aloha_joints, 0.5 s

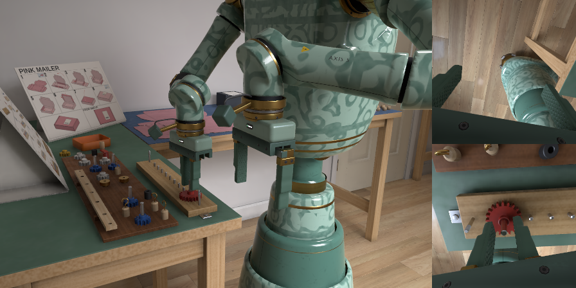R joints 38 12 -70 99 79 -124 105, 337 -13 55, 0 -1 -100, 18 -98 1, 26. L joints 32 60 -44 126 101 -117 92, 344 286 154, 0 0 -100, 0 -100 0, 110. Torso joints 393. Base. Camera 694 790 403, -45 -85 -28, -88 47 1
[0.557, 1.040, -0.767, 2.199, 1.754, -2.050, 1.609, 1.00, 0.669, 0.208, -1.215, 1.730, 1.375, -2.162, 1.825, 0.23, 0.393, 0.000, 0.000, 0.000]

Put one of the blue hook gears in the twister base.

[0.557, 1.041, -0.767, 2.199, 1.753, -2.050, 1.608, 1.00, 0.809, 0.209, -1.091, 1.622, 1.530, -2.233, 1.741, 0.23, 0.393, 0.000, 0.000, 0.000]
